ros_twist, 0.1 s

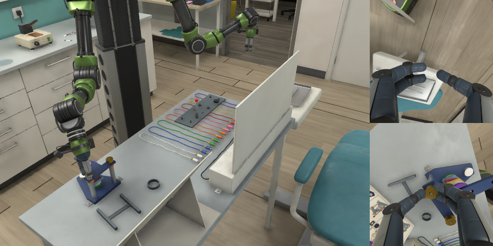R 612 -472 137, -1 1 -100, -100 7 1, 17, tips 0 -20 145, 12 13 146, -12 16 147. L 163 708 181, 0 0 -100, -60 80 0, 17, tips 0 18 130, 12 -17 131, -12 -16 130. Base. Camera 1532 -634 909, -71 44 -55, 55 84 -3

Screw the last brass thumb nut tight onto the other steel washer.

right_twist: {linear: {x: 0.000, y: 0.000, z: 0.000}, angular: {x: 0.00, y: 0.00, z: 0.00}}
right_gripper: {position: 0.014}
right_thumb: {thumb_x: 0.000, thumb_y: -0.061, thumb_z: 0.010}
right_index: {index_x: 0.000, index_y: 0.043, index_z: 0.008}
right_middle: {middle_x: 0.000, middle_y: 0.048, middle_z: 0.003}
left_twist: {linear: {x: 0.000, y: 0.000, z: 0.000}, angular: {x: 0.00, y: 0.00, z: 0.00}}
left_gripper: {position: 0.017}
left_thumb: {thumb_x: 0.000, thumb_y: 0.000, thumb_z: 0.000}
left_index: {index_x: 0.000, index_y: 0.000, index_z: 0.000}
left_middle: {middle_x: 0.000, middle_y: 0.000, middle_z: 0.000}
cmd_vel: {linear: {x: 0.000, y: 0.000}, angular: {z: 0.00}}
